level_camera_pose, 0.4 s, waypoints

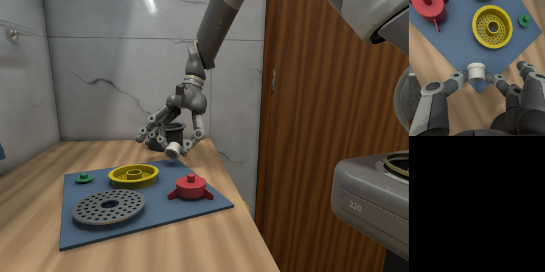R -82 197 711, -26 90 -34, -94 -16 31, 32, tips 0 -29 176, 30 94 176, 0 26 177, -30 94 176. Base. Camera 262, 0 23 97, 100 0 0
R479549428474590466406484531032t500500500i500500500m500500500r500500500 B500500500

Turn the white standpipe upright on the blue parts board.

R479554427467578446408487537017t500510497m500486496
